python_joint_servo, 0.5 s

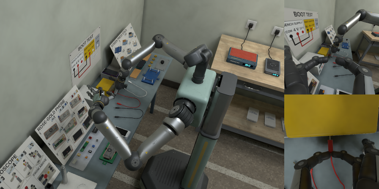R joints 102 22 -119 90 -61 -2 -113, 617 -125 32, 23 -1 -97, 3 -100 2, 0, tips 0 -11 129, 23 84 142, 0 6 131, -23 85 142. L joints 41 57 -10 104 -67 34 150, 551 194 340, 23 -95 -21, -97 -23 -2, 16, tips 0 18 129, 23 -102 129, 0 -16 131, -23 -102 129. Torso joints 633. Base. Camera -1 1288 1473, 21 -70 -68, -93 -36 9
right.servo_j([1.786, 0.383, -2.077, 1.579, -1.067, -0.029, -1.976])
right.gripper.move(0.000)
right.move_thumb(0.000, -0.011, 0.129)
right.move_index(0.023, 0.084, 0.142)
right.move_middle(0.000, 0.006, 0.131)
right.move_ring(-0.023, 0.085, 0.142)
left.servo_j([0.712, 0.987, -0.176, 1.822, -1.170, 0.592, 2.621])
left.gripper.move(0.016)
left.move_thumb(0.000, 0.018, 0.129)
left.move_index(0.023, -0.102, 0.129)
left.move_middle(0.000, -0.016, 0.131)
left.move_ring(-0.023, -0.102, 0.129)
torso.move(0.633)
base.move(0.000, 0.000, 0.000)

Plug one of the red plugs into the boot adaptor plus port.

right.servo_j([1.777, 0.360, -2.081, 1.504, -1.059, -0.002, -2.017])
right.move_thumb(0.000, -0.006, 0.126)
right.move_index(0.023, 0.079, 0.144)
right.move_middle(0.000, -0.002, 0.125)
right.move_ring(-0.023, 0.080, 0.144)
left.servo_j([0.717, 0.985, -0.182, 1.816, -1.171, 0.592, 2.618])
left.move_index(0.023, -0.103, 0.130)
left.move_ring(-0.023, -0.103, 0.130)
